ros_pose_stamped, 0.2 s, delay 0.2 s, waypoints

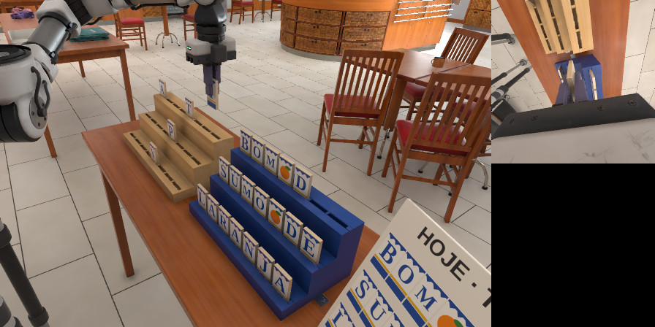R 665 -1 309, 0 0 -100, 100 -1 0, 7. Base. Camera 269 -709 592, 49 69 -52, 82 -57 2
pose: {position: {x: 0.6651, y: -0.0012, z: 0.3086}, orientation: {x: -0.709, y: -0.705, z: 0.000, w: 0.000}}
gripper: {position: 0.0073}
base: {forward: 0.0000, left: 0.0000, turn_left: 0.000}

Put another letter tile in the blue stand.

pose: {position: {x: 0.6798, y: -0.1038, z: 0.3229}, orientation: {x: -0.705, y: -0.709, z: -0.001, w: 0.001}}
gripper: {position: 0.0003}
base: {forward: -0.0007, left: 0.0003, turn_left: 0.000}
